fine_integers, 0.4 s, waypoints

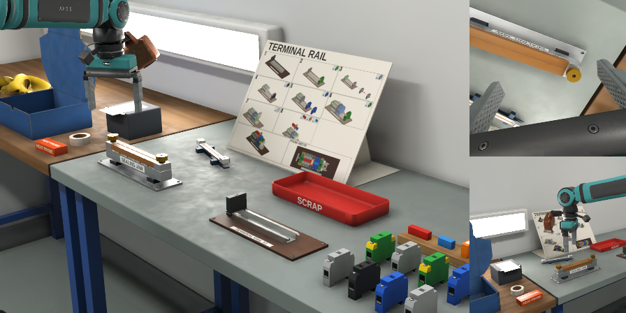R 604 -70 162, 0 0 -100, 0 100 0, 110. Camera -1008 -910 635, 90 30 -32, 31 -95 -3
60409,-7046,16189,-6,31410,-12,11000

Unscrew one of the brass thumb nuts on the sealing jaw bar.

59835,-8071,15879,2460,31326,-14,9356
